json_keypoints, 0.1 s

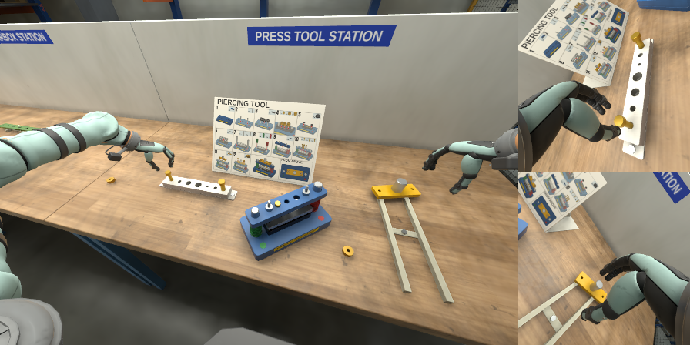R 523 -300 221, 0 0 -100, 97 26 0, 61, tips 12 3 104, 20 76 106, 5 76 106. L 537 486 101, 0 0 -100, -73 68 0, 30, tips 12 -18 105, 20 -61 105, 5 -61 105. Base. Camera 142 22 519, 71 20 -68, 24 -97 -3
{"right": {"points": [523.3, -300.4, 340.7, 484.5, -310.5, 220.6, 562.3, -289.4, 220.8], "thumb": [12.3, 2.9, 104.5], "index": [20.1, 76.0, 105.7], "middle": [4.9, 76.2, 105.7]}, "left": {"points": [536.9, 486.3, 220.8, 518.3, 503.5, 100.9, 554.8, 469.5, 100.7], "thumb": [12.5, -18.2, 104.9], "index": [20.0, -60.8, 105.5], "middle": [5.4, -60.6, 105.5]}, "base": [0.0, 0.0, 0.000]}

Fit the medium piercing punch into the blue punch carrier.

{"right": {"points": [523.1, -300.4, 340.8, 484.4, -310.4, 220.7, 562.0, -289.3, 220.9], "thumb": [12.3, 2.4, 104.5], "index": [20.2, 76.3, 105.8], "middle": [4.9, 75.9, 105.7]}, "left": {"points": [536.6, 484.5, 221.0, 518.1, 501.6, 101.1, 554.4, 467.7, 100.9], "thumb": [12.7, -18.6, 105.0], "index": [20.0, -60.1, 105.5], "middle": [5.3, -61.1, 105.5]}, "base": [-0.1, -0.1, 0.000]}
